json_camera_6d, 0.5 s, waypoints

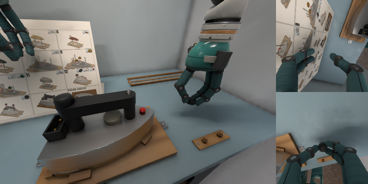R 156 18 269, -1 85 53, 100 -2 5, 15, tips 0 -17 145, 12 16 146, -12 15 147. L -291 -99 223, 0 85 53, 49 47 -74, 40, tips 0 30 146, 12 -27 146, -12 -28 147. Base. Head -8 32. Camera 225, 0 -85 -53
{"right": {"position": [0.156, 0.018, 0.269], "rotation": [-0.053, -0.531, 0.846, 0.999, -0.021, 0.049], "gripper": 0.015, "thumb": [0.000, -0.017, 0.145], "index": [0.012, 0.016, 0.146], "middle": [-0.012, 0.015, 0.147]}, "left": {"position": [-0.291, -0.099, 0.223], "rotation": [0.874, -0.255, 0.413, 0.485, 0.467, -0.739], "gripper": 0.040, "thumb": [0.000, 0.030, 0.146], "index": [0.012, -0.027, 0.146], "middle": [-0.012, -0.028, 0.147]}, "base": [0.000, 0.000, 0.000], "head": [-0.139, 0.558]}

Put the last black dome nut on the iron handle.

{"right": {"position": [0.091, -0.009, 0.226], "rotation": [-0.364, -0.489, 0.793, 0.931, -0.186, 0.313], "gripper": 0.000, "thumb": [0.000, -0.004, 0.140], "index": [0.012, 0.006, 0.143], "middle": [-0.012, 0.004, 0.143]}, "left": {"position": [-0.291, -0.099, 0.223], "rotation": [0.874, -0.255, 0.413, 0.485, 0.467, -0.739], "gripper": 0.041, "thumb": [0.000, 0.030, 0.145], "index": [0.012, -0.028, 0.146], "middle": [-0.012, -0.028, 0.147]}, "base": [0.000, 0.000, 0.000], "head": [-0.141, 0.556]}
